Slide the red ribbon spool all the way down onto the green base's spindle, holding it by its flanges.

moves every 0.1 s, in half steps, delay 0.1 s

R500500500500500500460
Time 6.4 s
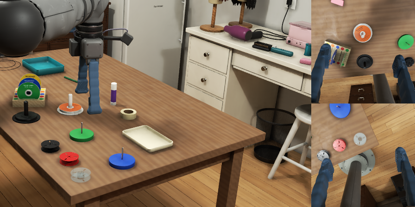C522 R470617527500600500536500407124e449551446 L443606644500600500536500407124e364557667

R497506504500492500460
R493516512500482500460
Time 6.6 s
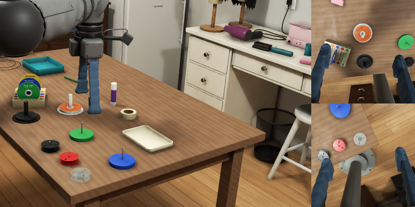C522 R470617527500600500536500407124e449551446 L443606644500600500536500407124e364557667

R487528519500468500500
R481536526500458500460
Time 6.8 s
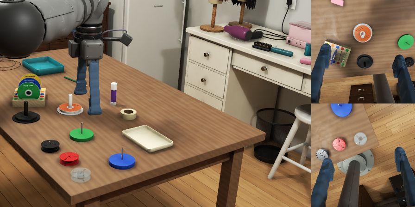C522 R469618528500600500541500409113e449552447 L443606644500600500536500407124e364557667

R479542530500452500472
R478544533500450500500
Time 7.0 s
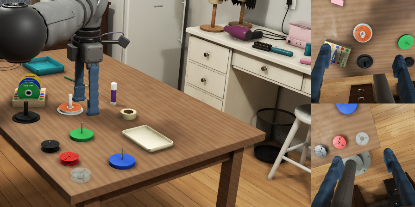C522 R468621531500600500552500414076e450554448 L443606644500600500536500407124e364557667

R479544532500448500500
R479544532500448500500
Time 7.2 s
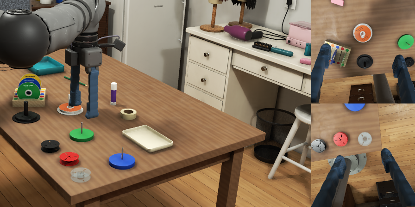C522 R466625533500600500563500423072e451557450 L443606644500600500536500407124e364557667

R479546530500448500500
R479548530500448500500
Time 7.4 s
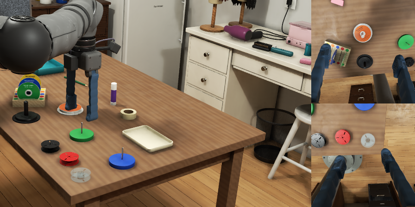C522 R464628536500600500574500433072e451561453 L443606644500600500536500407124e364557667

R479546532500448500500
R479546532500448500500
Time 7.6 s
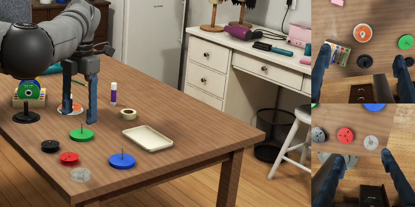C522 R463632538500600500583500445072e451564455 L443606644500600500536500407124e364557667

R479546530502448499500
R480548529502448499500
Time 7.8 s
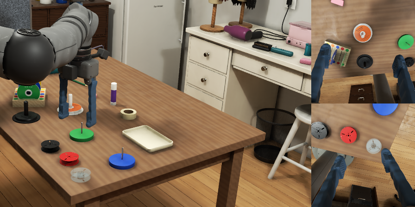C522 R461636541500600500591500458072e451568458 L443606644500600500536500407124e364557667

R480548529500448500500e494554525
R480548529500448500500
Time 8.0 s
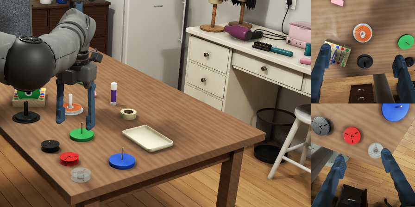C522 R459640543500600500596500471072e451571459 L443606644500600500536500407124e364557667

R482550528500448500500
R481550526500448500500
